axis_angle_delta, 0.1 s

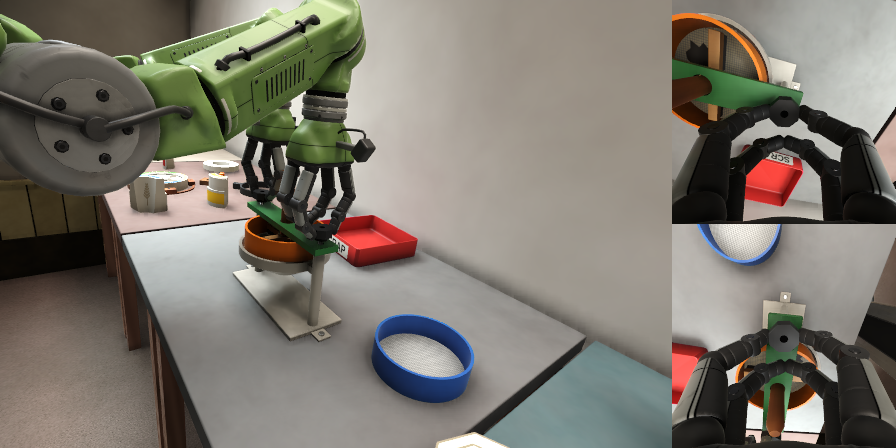R 432 -87 170, 0 0 -100, -99 -16 0, 25, tips 19 -20 146, 18 21 146, -18 7 141, -18 -5 141. L 445 95 170, 0 0 -100, -26 97 0, 25, tips 18 20 146, 18 -20 146, -18 -5 142, -18 6 142. Base. Camera 161 -502 355, 56 75 -34, 82 -56 11

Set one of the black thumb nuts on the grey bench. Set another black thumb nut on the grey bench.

right position: -0.8 -0.4 -0.1; rotation: 0.00 0.00 1.00 28.4; gripper: 1.0; thumb: -0.1 1.9 -0.8; index: 0.0 -2.6 -1.1; middle: 0.0 -1.1 -0.5; ring: 0.0 0.9 -0.5
left position: -0.4 0.7 0.0; rotation: 0.00 0.00 1.00 28.1; gripper: 1.0; thumb: 0.0 -1.9 -0.7; index: 0.0 2.7 -1.1; middle: 0.0 1.0 -0.5; ring: 0.0 -1.0 -0.6
base: 0.0 0.0 0.0
